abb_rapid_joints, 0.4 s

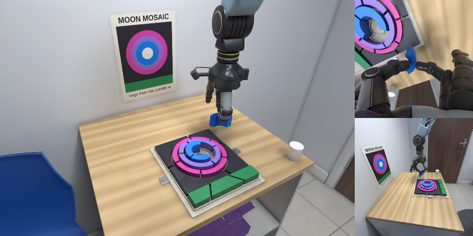R joints 14 40 6 108 -7 31 15, 688 -103 97, 1 0 -100, 95 -31 1, 12, tips 0 -22 158, 30 100 174, 0 14 160, -30 101 174. Torso joints 530. Base. Camera 161 209 470, 80 -25 -55, -30 -95 -1
MoveAbsJ [13.7,40.4,5.6,108.1,-7.1,31.5,15.0], vmax, fine, tool0;
g_MoveTo 12.0;
Set_thumb [0.0,-21.5,158.4];
Set_index [30.3,100.3,174.1];
Set_middle [0.0,13.8,159.9];
Set_ring [-30.3,100.8,174.0];
Set_torso [530.2];
Set_base [0.0,0.0,0.0];

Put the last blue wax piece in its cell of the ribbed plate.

MoveAbsJ [2.3,36.3,-4.3,117.3,5.4,26.1,51.0], vmax, fine, tool0;
g_MoveTo 0.0;
Set_thumb [0.0,-18.6,156.4];
Set_index [30.3,100.4,173.7];
Set_middle [0.0,9.2,157.7];
Set_ring [-30.3,101.6,173.5];
